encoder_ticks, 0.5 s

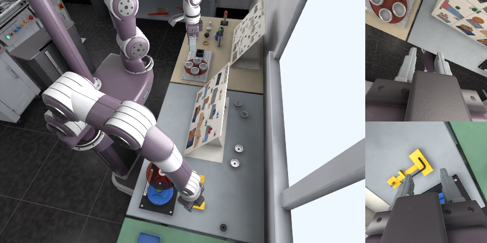R joints 3 35 49 73 -2 16 13, 472 -214 901, 10 -1 -99, -26 -97 -1, 53. L joints 52 -1 19 125 1 38 -26, 229 401 1131, 0 0 -100, 45 -89 1, 38. Torso joints 825. Base. Camera 520 -375 1737, -23 50 -84, 93 38 -3
2085,2443,2609,2883,2029,2236,2198,53,2638,2036,2260,3468,2054,2477,1756,38,825,0,0,2048

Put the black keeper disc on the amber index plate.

2073,2767,2411,2547,1910,2436,2678,53,2638,2036,2259,3468,2053,2478,1757,38,825,0,0,2048
